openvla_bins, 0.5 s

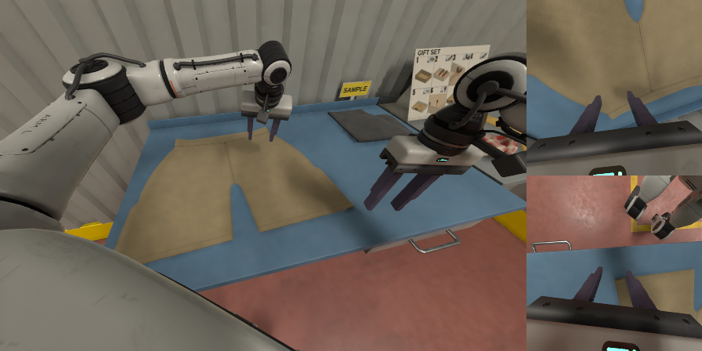R 278 65 407, -6 70 71, -100 -3 -5, 55. L -8 -134 599, -11 36 93, -99 -7 -9, 60. Base. Head 24 46. Camera 1252, 0 -70 -72

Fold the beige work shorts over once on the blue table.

99 106 169 127 104 109 110 149 93 181 157 107 109 120 128 128 128 128 128
